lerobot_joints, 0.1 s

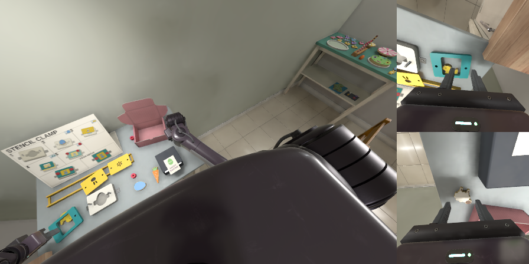R joints 5 0 -25 93 31 -85 -12, 491 -92 59, 21 2 -98, -11 99 0, 59. L joints -25 25 48 97 -74 -47 58, 309 539 59, 30 8 -95, -32 95 -2, 40. Torso joints 845. Base. Camera 112 -28 727, 45 -24 -86, -47 -88 0
{"right_j1.pos": 4.9, "right_j2.pos": -0.4, "right_j3.pos": -25.5, "right_j4.pos": 93.2, "right_j5.pos": 30.9, "right_j6.pos": -85.4, "right_j7.pos": -11.6, "right_grip.pos": 54, "left_j1.pos": -24.8, "left_j2.pos": 24.7, "left_j3.pos": 47.9, "left_j4.pos": 96.9, "left_j5.pos": -73.6, "left_j6.pos": -46.8, "left_j7.pos": 57.9, "left_grip.pos": 36, "t1.pos": 844.9, "forward.pos": 0.0, "left.pos": 0.0, "turn_left.pos": 0.0}

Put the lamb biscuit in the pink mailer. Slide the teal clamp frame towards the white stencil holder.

{"right_j1.pos": 4.9, "right_j2.pos": -0.4, "right_j3.pos": -25.5, "right_j4.pos": 93.1, "right_j5.pos": 30.9, "right_j6.pos": -85.4, "right_j7.pos": -11.6, "right_grip.pos": 54, "left_j1.pos": -24.8, "left_j2.pos": 25.0, "left_j3.pos": 48.2, "left_j4.pos": 96.4, "left_j5.pos": -73.5, "left_j6.pos": -46.6, "left_j7.pos": 57.5, "left_grip.pos": 36, "t1.pos": 844.9, "forward.pos": 0.1, "left.pos": 0.1, "turn_left.pos": 0.0}
